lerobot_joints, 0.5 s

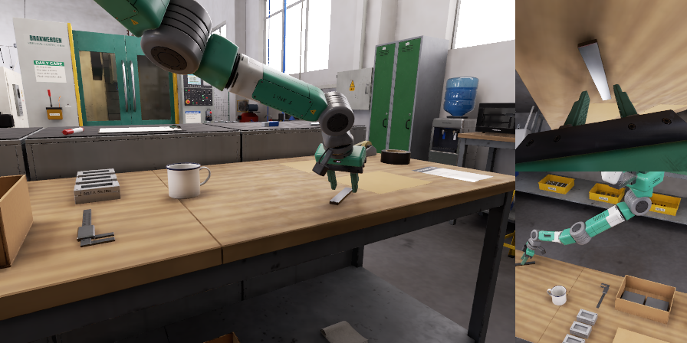R joints 36 60 91 48 -36 -50 -63, 368 -604 32, 41 -35 -84, 65 76 0, 44. Torso joints 320. Base. Camera -351 -253 235, 96 -16 -21, -16 -99 0
{"j1.pos": 35.5, "j2.pos": 59.6, "j3.pos": 90.6, "j4.pos": 47.7, "j5.pos": -35.7, "j6.pos": -50.2, "j7.pos": -63.5, "grip.pos": 40, "t1.pos": 319.7, "forward.pos": 0.0, "left.pos": 0.0, "turn_left.pos": 0.0}

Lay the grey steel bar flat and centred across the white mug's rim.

{"j1.pos": 36.6, "j2.pos": 59.1, "j3.pos": 90.5, "j4.pos": 45.7, "j5.pos": -35.1, "j6.pos": -49.5, "j7.pos": -63.9, "grip.pos": 40, "t1.pos": 319.8, "forward.pos": -0.1, "left.pos": -0.1, "turn_left.pos": 0.0}
